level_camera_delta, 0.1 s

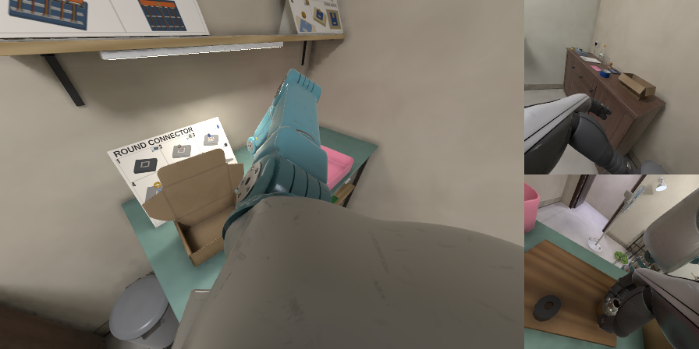R 36 535 503, 0 100 0, 35 0 -94, 25, tips 16 29 123, 24 69 125, 6 69 125. L -350 419 -253, -31 52 79, 90 -11 43, 96, tips 15 12 123, 21 -106 124, 4 -106 125. Base. Head -86 39. Camera 564, 0 63 77, 100 0 0

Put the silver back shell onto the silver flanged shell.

R500491500500499499484t503531487i498482495m499485493 L500500500 B500500500
